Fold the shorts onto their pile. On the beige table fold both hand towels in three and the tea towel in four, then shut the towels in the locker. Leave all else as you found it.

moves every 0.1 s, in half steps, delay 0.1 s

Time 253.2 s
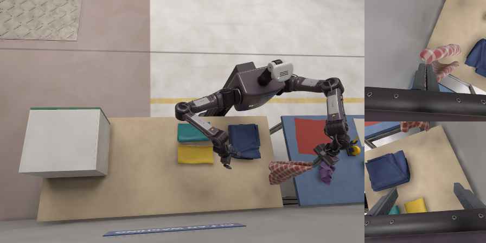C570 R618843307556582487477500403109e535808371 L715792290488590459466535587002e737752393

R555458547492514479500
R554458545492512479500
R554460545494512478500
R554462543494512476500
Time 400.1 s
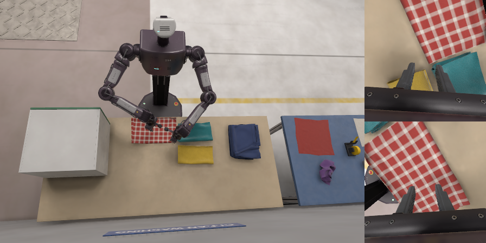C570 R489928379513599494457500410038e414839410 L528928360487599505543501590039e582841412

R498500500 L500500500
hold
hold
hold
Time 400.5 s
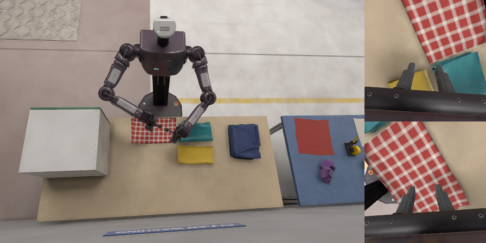C570 R489929379513599494457500410038e414839410 L528929359487599506543501590039e582841411

hold
B500501498
B501504492
B502508483
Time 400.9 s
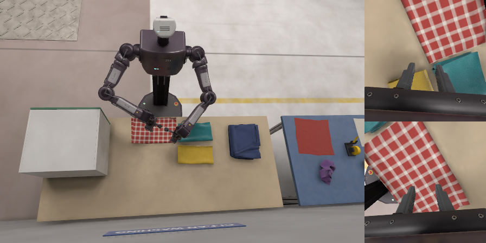C570 R488929379513599494457500410038e414839410 L528929360487599505543501590039e582841411

B503512473
B503516465
B504520457
B505523449
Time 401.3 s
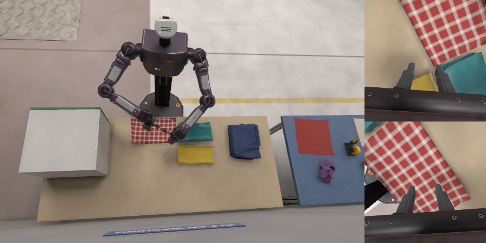C570 R485929379513599493450500413038e413839416 L523929357488599506550501587039e581841404

B507526442
B508529436
B508531431
B508533427
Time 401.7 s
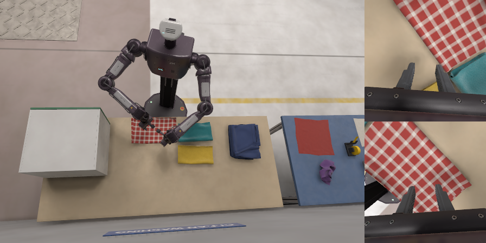C570 R477929381511599491436500423038e412839429 L511929353489599508564501577039e576841389

B509535423
B510536421
B510536420
B510536420
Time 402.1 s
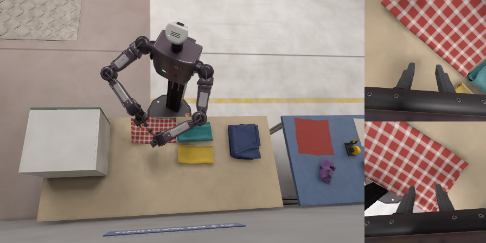C570 R467929386509599489420500440038e415839448 L493929350491599511580501560039e565841371

B510535420
B509535422
B509534425
B508532429
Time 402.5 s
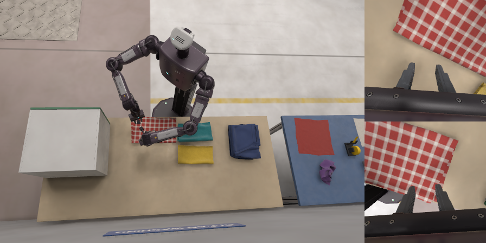C570 R458929393506599487408500461038e423839466 L475929352494599513592501538039e549841355

B508530433
B507527439
B506524446
B505521454
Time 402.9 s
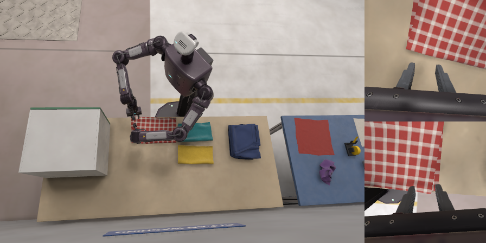C570 R452929400503599486402500481038e432839479 L460929357497599514598501519039e533841344

B504518461
B503514469
B502510478
B501506487
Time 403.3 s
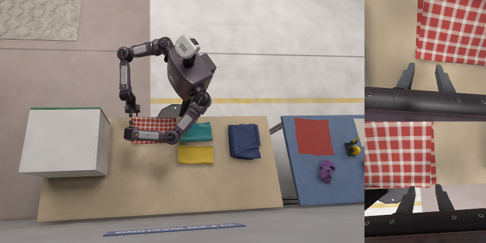C570 R449929405501599486400500493038e439839486 L451929361498599514600501506039e523841340

hold
hold
R498530504500500500503 L498530502500500498500 B500500500
R496562504502500498504 L492562501
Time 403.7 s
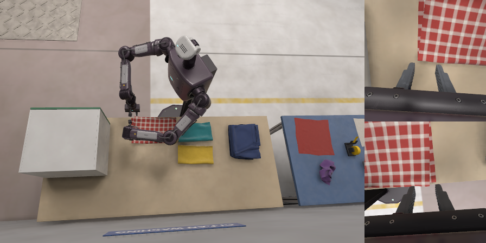C570 R448929406501599486400500496038e440839487 L450929362499599514600501504039e521841339

R496572502 L492572501498498496500
R496564500500500500505 L492564501498498496503
R498560502500498500500 L494558503
R500554504502498498500 L498554502498500498500
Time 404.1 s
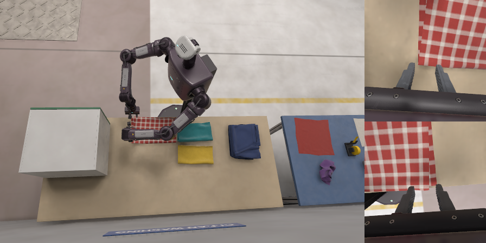C570 R447943407502599487400501496043e443845485 L448943362502599513600498505039e515846348

R502550504 L502548502498498496500
R502544502 L504546502
R500534502 L508538503
R500526500 L504524502
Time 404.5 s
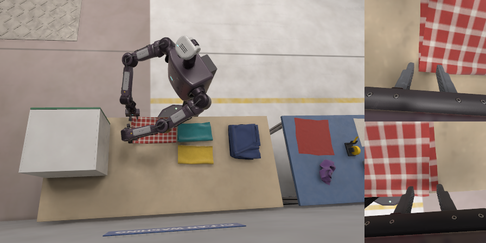C570 R447955407503599488400503495043e446850482 L447955362504599513600495506042e508849362

R502524500e504506484 L502516498e480502562
R504522500 L504516498e485496558
R502518498 L502516498e492500543
R504522504 L512522501
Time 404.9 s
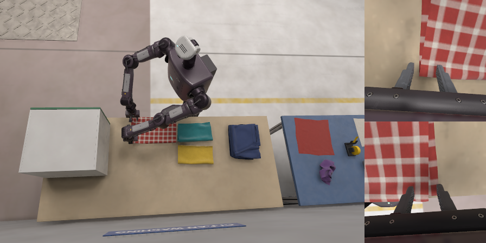C570 R446960407503599488400503495043e447851479 L446960362503599512600496506042e505850371

R500514502 L512516501
R502512500 L508512501
R504510498 L508508501
R504506500 L508504501
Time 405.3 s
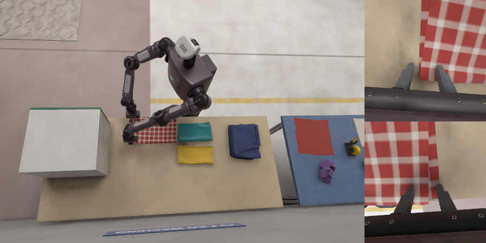C570 R447964407503599488400503495043e449853478 L446965362504599513600495506042e506853375

R502504502 L508502501e501500494
L508500501e499498492
hold
hold
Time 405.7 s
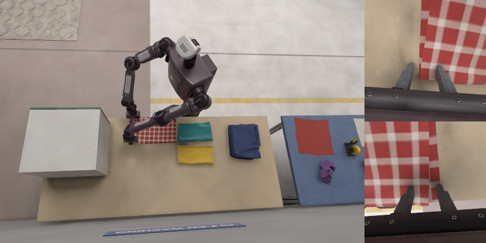C570 R447965407503599488400502495043e449854478 L446965362503599512600496506042e506853374

R504504502500500500495 L510500501500500500494e501496492
R508504501500500500490 L514500501500500500488e500492484
R510504501 L516500500e500494484
R512504503500500498490 L518500502500500498481e501496488
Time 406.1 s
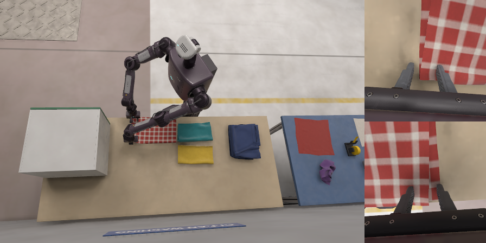C570 R447965407503599487400502495038e449854478 L446965362503599512600496506043e506851372

R510504503500500498490 L518500502e501498490
R510504503502500500490 L518500500500500500483e503500492
R510504503 L514500501e503500492
R508504503500500500490 L514502501500500500492e501500494
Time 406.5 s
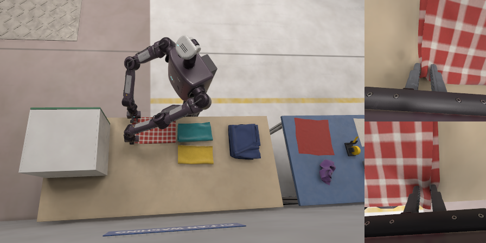C570 R449965407503599488400503494019e449854478 L448965362503599512600496506018e506850369

R510504503 L514502501e501500492
R509504505500500500497 L512502499500500500496e501500494
R509504505502500500500 L514502499
R507504505502500500495 L514502499
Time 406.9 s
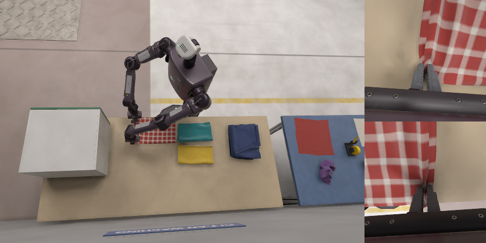C570 R450965407503599487400503494006e449854478 L449965363503599512600496506006e506848365

R511504505 L514502499500500500495
L514502499
R509504505
hold
